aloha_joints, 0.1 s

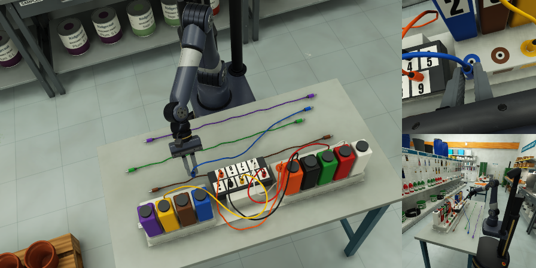R joints 34 16 98 40 35 -63, 515 -203 143, 68 0 -74, 3 -100 3, 15. Torso joints 378. Base. Camera 1222 -237 1443, -55 7 -83, 27 96 -10
[0.588, 0.277, 1.712, 0.698, 0.618, -1.103, 0.14, 0.378, 0.000, 0.000, 0.000]

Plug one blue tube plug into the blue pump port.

[0.557, 0.354, 1.690, 0.800, 0.543, -1.149, 0.00, 0.378, 0.000, 0.000, 0.000]
